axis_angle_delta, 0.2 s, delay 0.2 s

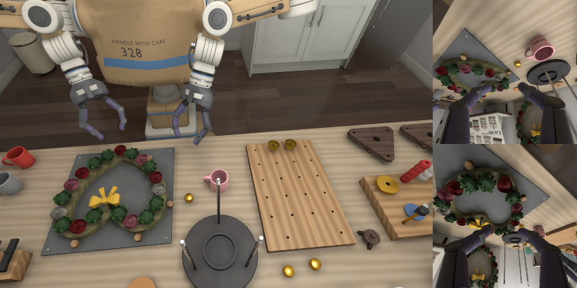R 394 -109 171, 48 28 -83, -50 87 0, 47, tips 0 -32 146, 0 31 147. L 440 115 172, 46 -32 -83, 57 82 0, 46, tips 0 31 146, 0 -32 147. Base. Camera 856 164 655, -62 5 -79, 9 100 -1

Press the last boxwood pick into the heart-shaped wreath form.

done
